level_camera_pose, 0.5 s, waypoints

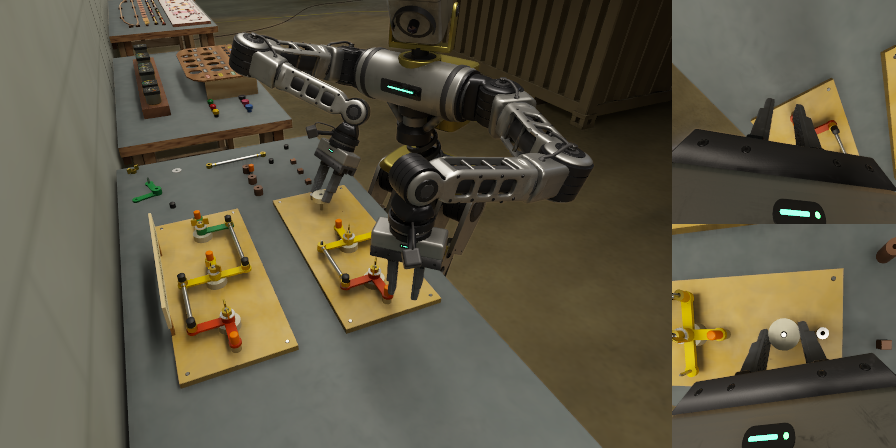R -41 577 948, -40 88 -26, -55 0 84, 40. L 108 531 563, -1 100 -1, -94 0 34, 28. Base. Camera 1496, -1 58 82, 100 1 0
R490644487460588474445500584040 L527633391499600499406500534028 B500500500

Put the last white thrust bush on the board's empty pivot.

R490646487461588474445500584030
